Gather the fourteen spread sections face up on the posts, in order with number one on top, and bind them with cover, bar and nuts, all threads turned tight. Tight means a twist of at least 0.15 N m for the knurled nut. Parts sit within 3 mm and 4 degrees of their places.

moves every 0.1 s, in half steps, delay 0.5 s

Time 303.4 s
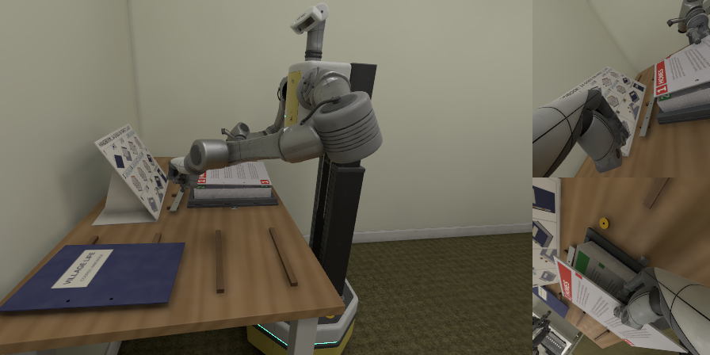C518 R465574535511499401489599498000t519551632i525566634m507565634r488547560e517558653 L435574444473593526566537435000t522453587i519450634m506453580r489457572e535511370

R500504500527500498500t500499500i500500501m500499500
R500500500527500498500i500501500m500501500
R499498502527500501500
R500496500526500502500t500500499i500501499m500501499
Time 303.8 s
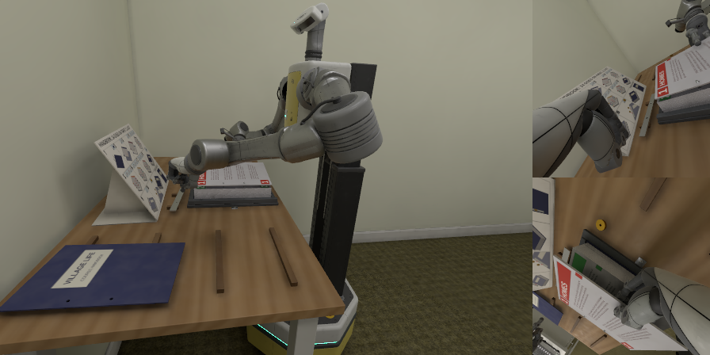C518 R464576535511506401493600506000t519551631i525566634m507565634r488547560e512557653 L435574444473593526566537435000t522453587i519450634m506453580r489457572e535511370

R502494501526500502500t500499500i500501500m500501499
R502496501527500501500t499495500i500505500m500504499
R500498503527498501500t498488502i500508501m500506500r500498505
R500500503528498504500t498486502i500509501m500506501r500499505
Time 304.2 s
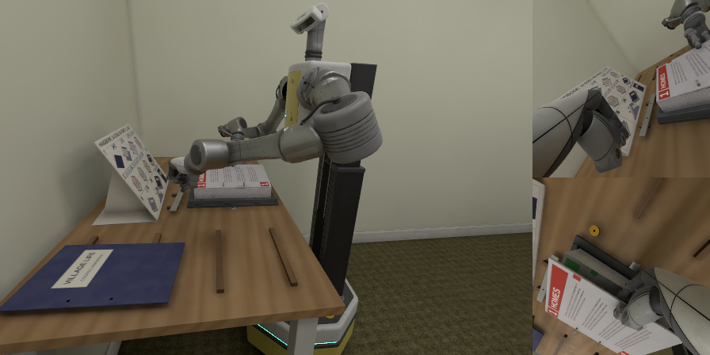C518 R464578535510525404496597525001t518549632i525566635m507566635r488547560e500555651 L435574444473593526566537435000t522453587i519450634m506453580r489457572e535511370

R500502503528500504500t498489502i500504501m500505501r500499506
R500502503526500502500t499493501i500499500r501499505
R500500503524500501500m499501500r501499505
R501500506520500500500i500497500r500498504e452484473
